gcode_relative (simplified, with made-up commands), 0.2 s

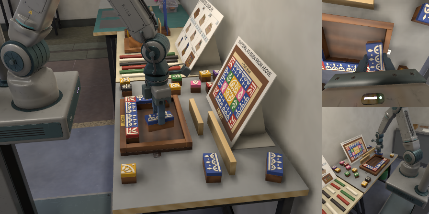R 457 -140 103, 1 0 -100, 21 -98 1, 41. Base. Camera 393 -972 640, 7 85 -52, 99 -10 -3

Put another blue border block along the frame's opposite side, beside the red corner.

G91 G1 X-14.1 Y4.3 Z-1.1 A0.3 B0.1 C-7.4 S0.7
